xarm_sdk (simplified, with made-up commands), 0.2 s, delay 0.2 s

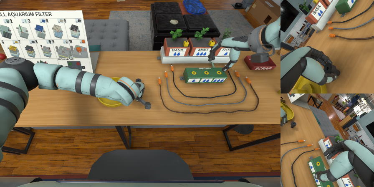R 432 -267 228, 0 0 -100, 89 46 0, 44, tips 12 11 105, 20 68 106, 6 68 106. L 414 6 36, 0 -1 -100, -95 30 0, 22, tips 13 -23 104, 20 -58 105, 5 -58 105. Base. Head 0 54. Camera 105 0 543, 54 0 -84, 0 -100 0
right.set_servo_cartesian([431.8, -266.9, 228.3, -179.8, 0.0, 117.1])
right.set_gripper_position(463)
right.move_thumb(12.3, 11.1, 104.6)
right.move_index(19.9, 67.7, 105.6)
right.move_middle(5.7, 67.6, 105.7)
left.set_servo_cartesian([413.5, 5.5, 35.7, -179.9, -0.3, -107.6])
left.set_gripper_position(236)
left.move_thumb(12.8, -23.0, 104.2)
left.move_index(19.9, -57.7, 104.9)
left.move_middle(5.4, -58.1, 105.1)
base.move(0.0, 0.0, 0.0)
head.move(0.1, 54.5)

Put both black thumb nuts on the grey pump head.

right.set_servo_cartesian([432.4, -263.6, 228.4, -179.8, 0.0, 117.1])
right.move_thumb(12.5, 11.4, 104.6)
right.move_index(19.8, 67.8, 105.6)
right.move_middle(5.7, 67.7, 105.6)
left.set_servo_cartesian([414.0, 6.1, 63.4, -179.8, -0.4, -107.3])
left.set_gripper_position(81)
left.move_thumb(13.8, -36.1, 100.6)
left.move_index(19.0, -51.2, 103.7)
left.move_middle(5.3, -53.0, 103.5)
base.move(0.0, 0.1, 0.0)
head.move(-0.1, 54.4)
